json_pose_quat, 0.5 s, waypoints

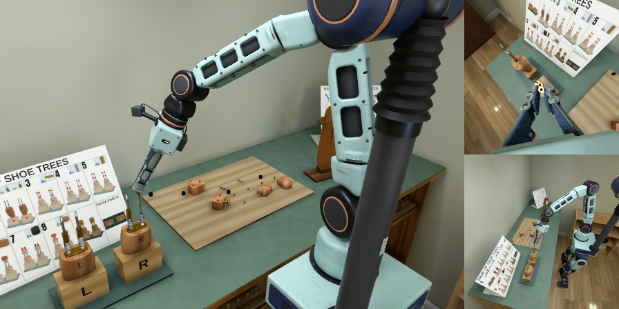R 461 273 299, 23 40 -89, 86 -50 0, 11. Base. Camera -309 594 811, 69 -55 -47, -61 -79 3
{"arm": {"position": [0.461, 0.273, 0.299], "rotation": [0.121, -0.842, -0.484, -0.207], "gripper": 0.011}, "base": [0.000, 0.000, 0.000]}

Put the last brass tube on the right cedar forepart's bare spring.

{"arm": {"position": [0.460, 0.272, 0.286], "gripper": 0.000}}
